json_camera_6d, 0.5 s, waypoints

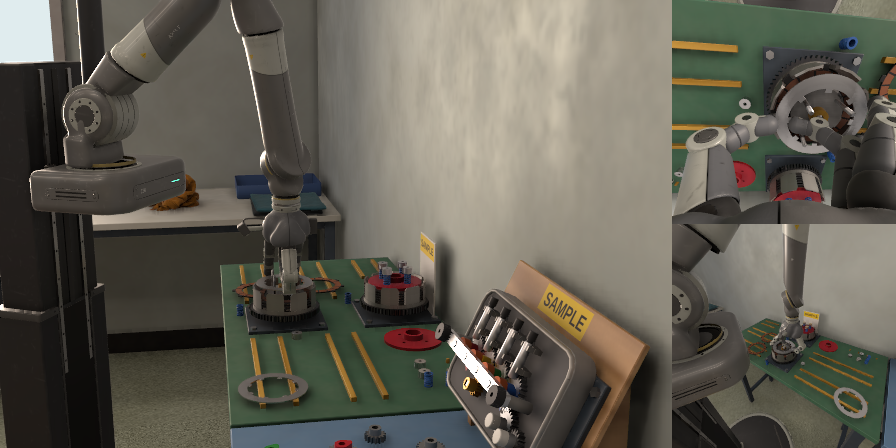R -105 137 1707, -1 96 27, -17 -27 95, 12, tips 0 -19 157, 30 112 167, 0 16 160, -30 112 166. Base. Camera 594, -1 -98 -22
{"arm": {"position": [-0.105, 0.137, 1.707], "rotation": [-0.986, 0.040, -0.165, -0.169, -0.266, 0.949], "gripper": 0.012, "thumb": [0.000, -0.019, 0.157], "index": [0.030, 0.112, 0.167], "middle": [0.000, 0.016, 0.160], "ring": [-0.030, 0.112, 0.166]}, "base": [0.000, 0.000, 0.000]}

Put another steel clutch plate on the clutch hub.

{"arm": {"position": [-0.105, 0.145, 1.709], "rotation": [-0.984, 0.043, -0.170, -0.176, -0.263, 0.949], "gripper": 0.000, "thumb": [0.000, -0.018, 0.157], "index": [0.030, 0.112, 0.167], "middle": [0.000, 0.010, 0.156], "ring": [-0.030, 0.112, 0.167]}, "base": [0.000, 0.000, 0.000]}
